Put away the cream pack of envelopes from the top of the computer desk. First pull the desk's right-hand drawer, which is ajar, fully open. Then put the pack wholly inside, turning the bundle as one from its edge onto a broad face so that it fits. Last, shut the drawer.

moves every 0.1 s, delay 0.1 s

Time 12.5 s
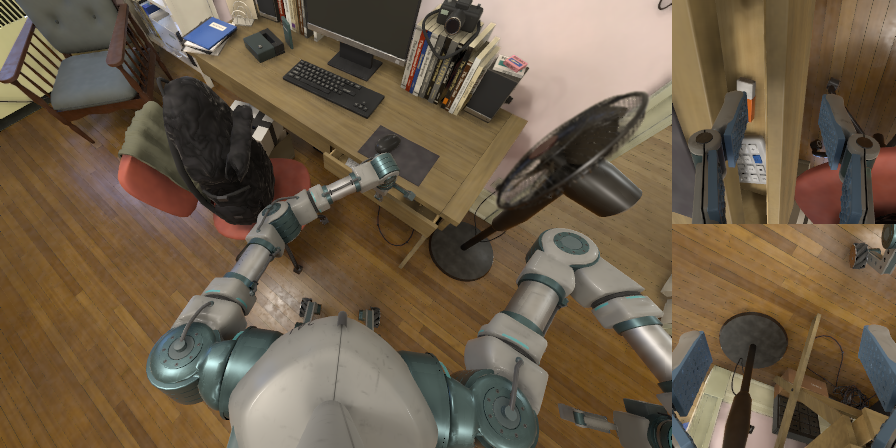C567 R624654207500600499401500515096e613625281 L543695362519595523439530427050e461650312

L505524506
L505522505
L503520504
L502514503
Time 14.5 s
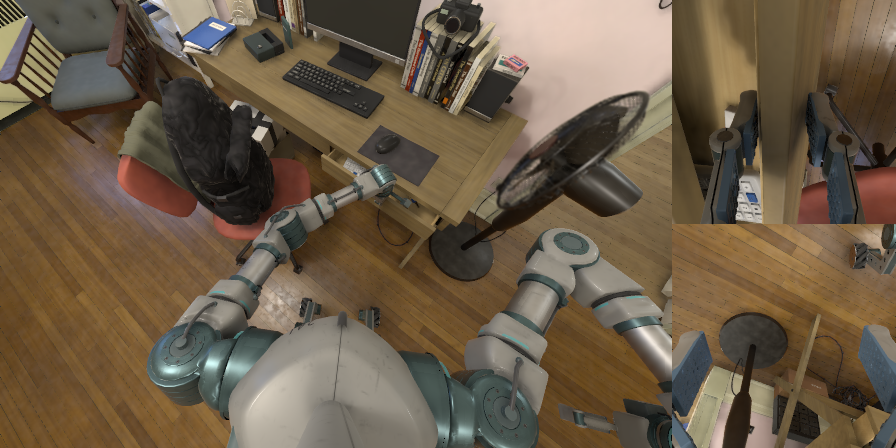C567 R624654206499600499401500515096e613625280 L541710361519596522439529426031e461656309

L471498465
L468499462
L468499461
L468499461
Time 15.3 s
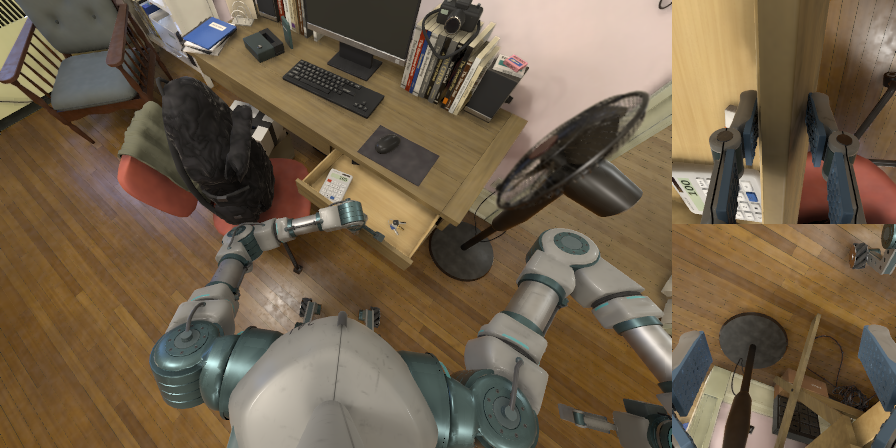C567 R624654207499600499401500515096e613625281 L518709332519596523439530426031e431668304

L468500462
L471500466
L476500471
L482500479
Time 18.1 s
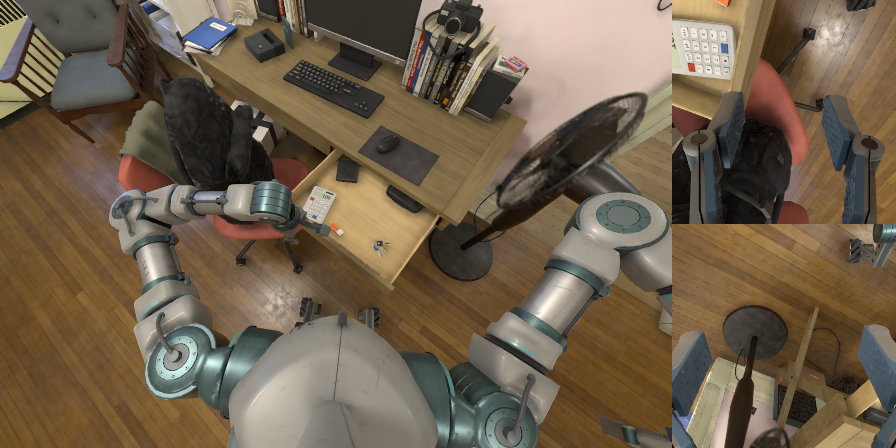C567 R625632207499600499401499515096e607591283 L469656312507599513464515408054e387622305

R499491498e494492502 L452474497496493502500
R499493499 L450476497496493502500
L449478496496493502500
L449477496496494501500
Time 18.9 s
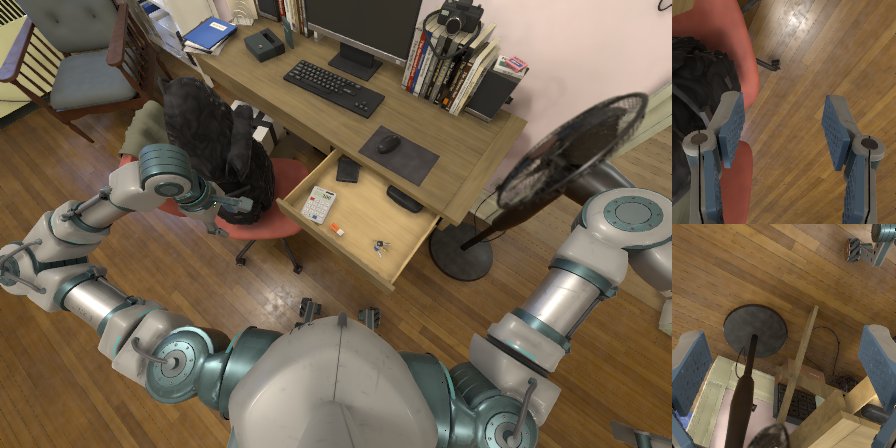C567 R625629207499600499401499515096e606588283 L428637310502600504482504402054e362613273

L472487498498496501500
L482491498
L492495499499499501500
hold
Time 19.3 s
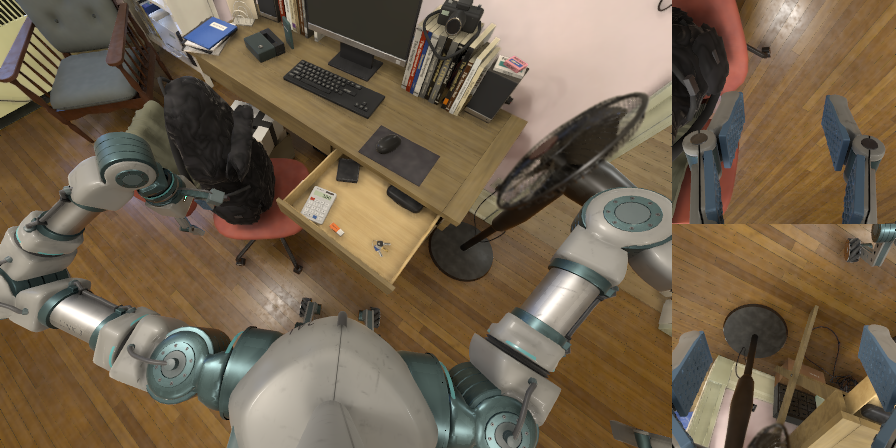C567 R625629207499600499401499515096e606588283 L420634310501600502486502401054e360613268

L500499499
hold
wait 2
R500498498 L501499500
hold
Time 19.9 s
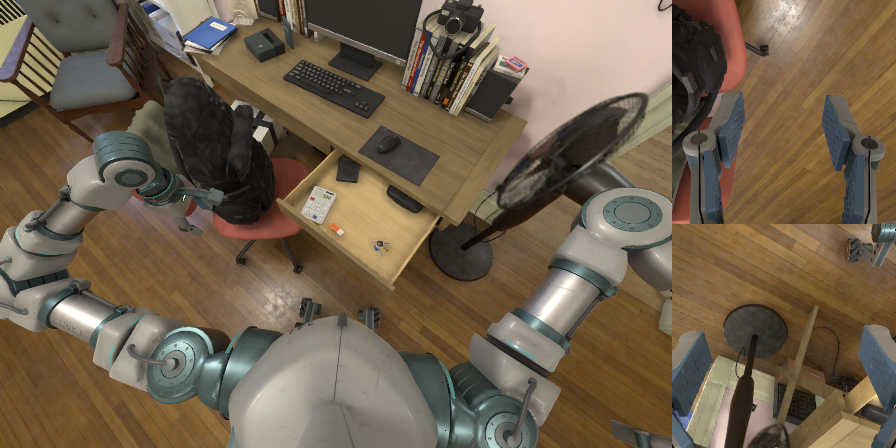C567 R625629207499600499401499515096e606588283 L419634310500600502486502401054e360613267

hold
hold
B500502499
B499506498
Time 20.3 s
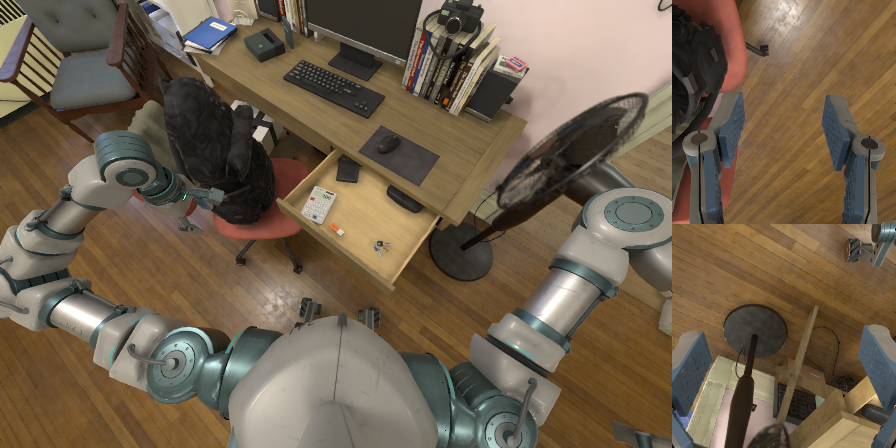C567 R625629207499600499401499515096e606587283 L420634310500600502486502401054e360613268

L500499499 B497513496
R497497499500500499500 B496521494
B495528491
B494535489
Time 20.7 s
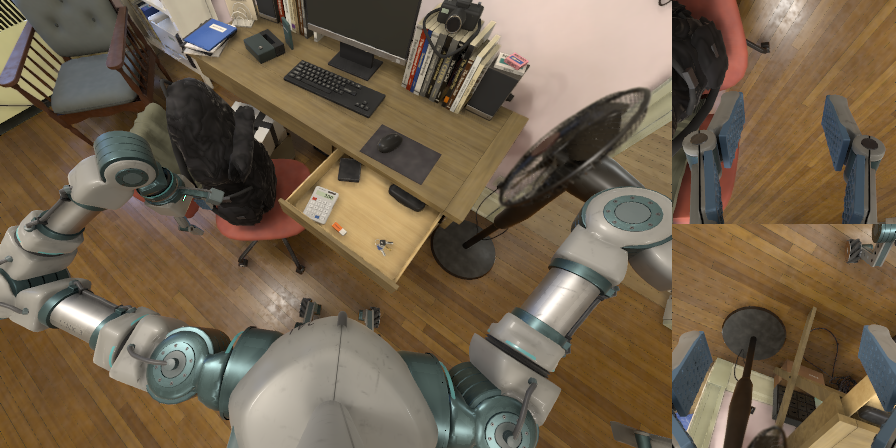C567 R623629207499600499401500515096e603587283 L418633310500600502486502401054e357613268

B493541487
B492546486
R499499499 B491551484
B490555482
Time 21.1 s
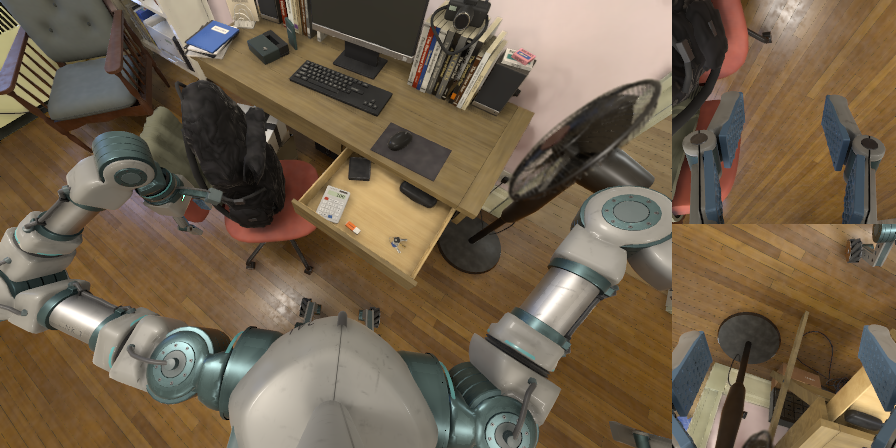C567 R624629207500600499401500515096e604587283 L418634310500600502486502401054e358613267

B490560481
B489564480
B489568479
B488570478
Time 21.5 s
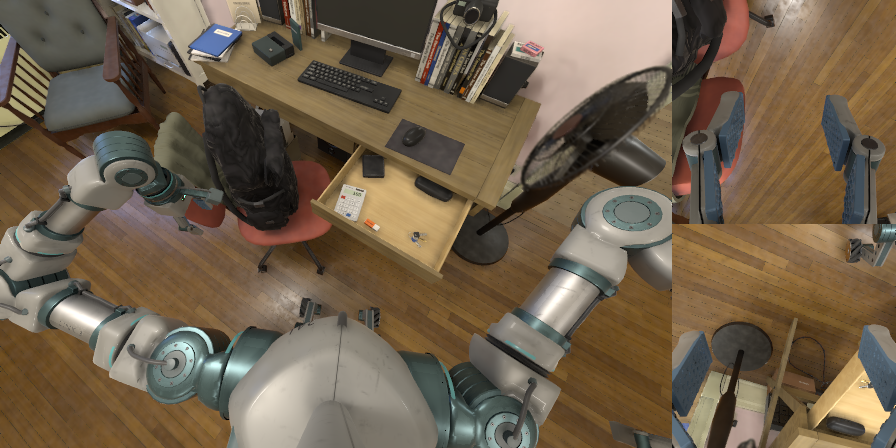C567 R624629207500600499401500515096e607587284 L419634310500600502486502401054e361613267

B488571477
B488573477
B488573477
B488572477
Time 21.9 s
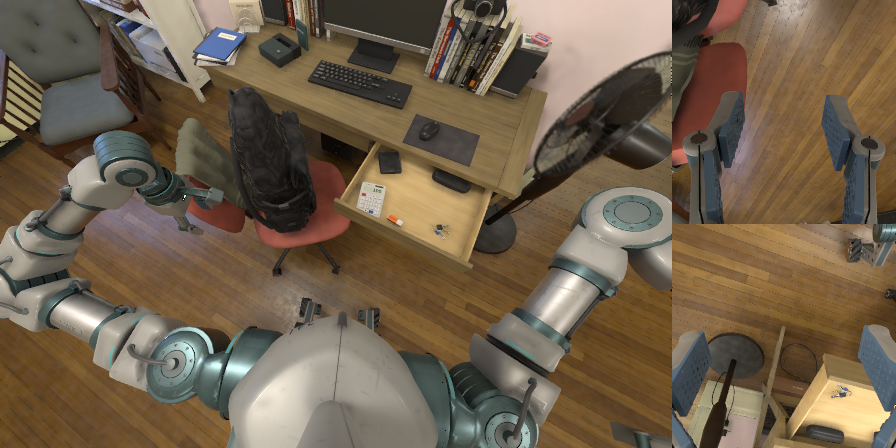C567 R625629207500600499401500515096e605587283 L419634310500600502486502401054e359613268

B488570478
B488569478
B489567479
B490564480
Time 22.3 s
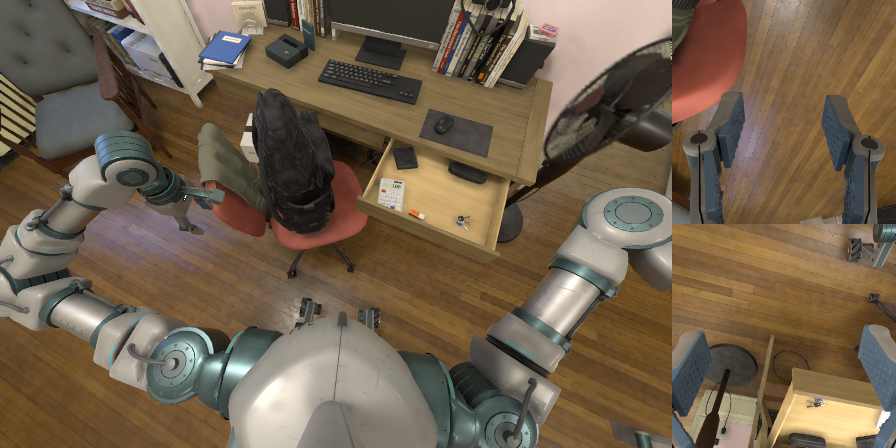C567 R625629207500600499401500515096e606587283 L420634310500600502486502401054e360613268

B490559481
B490555482
B491551484
B492545486
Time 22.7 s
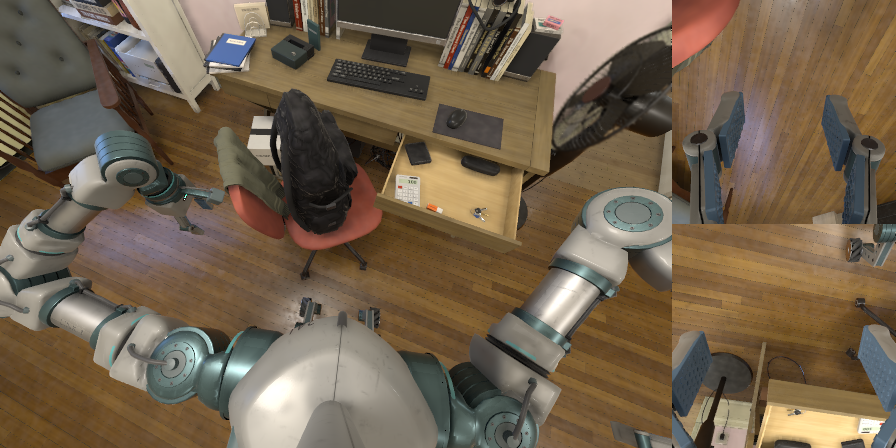C567 R626628207500600499401500515096e607587283 L420634310500600502486502401054e361613268

B493538488
B494533490
B496526492
B497519493
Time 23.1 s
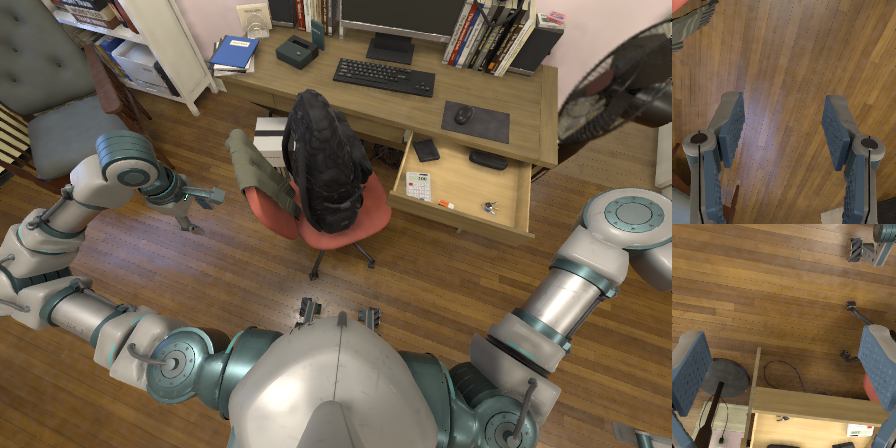C567 R626628207500600499401500515096e608588282 L421634310500600502486502401054e362613269

R502500499 B498512496
B499506498
B500505498
B500510495
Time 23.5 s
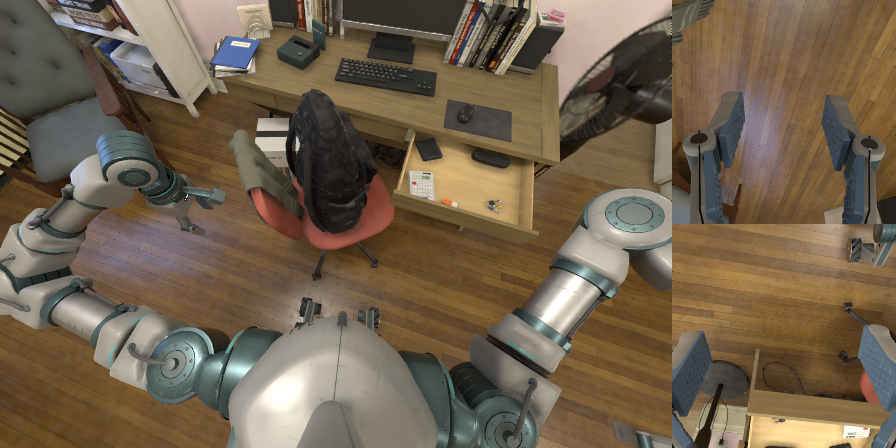C567 R626629206500600499401500515096e607588282 L421634310500600502486502401054e361613269

B500519492
B500528488
B501536484
B501543481
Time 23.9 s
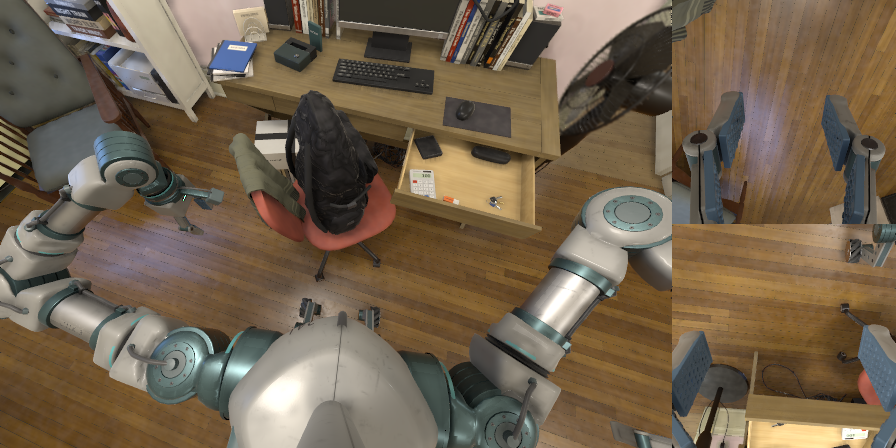C566 R623629207499600499401499515096e602587284 L418633310500600502486502401054e356613268

B501548478
B501554475
B502559473
B502563471
